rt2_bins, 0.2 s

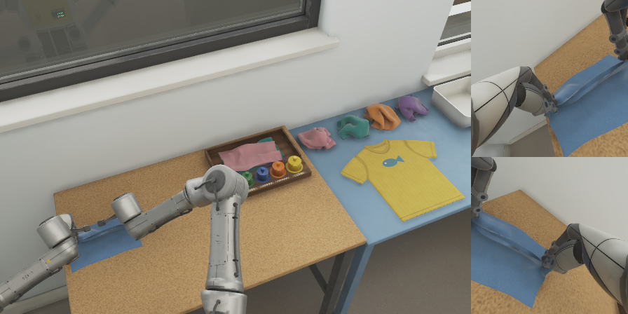R 691 -87 67, 0 0 -100, 100 2 0, 0, tips 17 43 135, 25 54 136, 8 52 136, -11 51 131. L 687 96 67, 0 0 -100, -100 -2 0, 0, tips 17 -40 136, 25 -51 135, 5 -51 135, -12 -51 131. Base. Camera -284 -140 1338, 64 -24 -73, -37 -93 -2

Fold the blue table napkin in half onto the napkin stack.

0 128 128 128 128 128 128 255 128 128 128 128 128 128 128 128 128 128 128 128 128 128 128 128 128 128 255 128 128 128 128 128 128 128 128 128 128 128 128 128 128 128
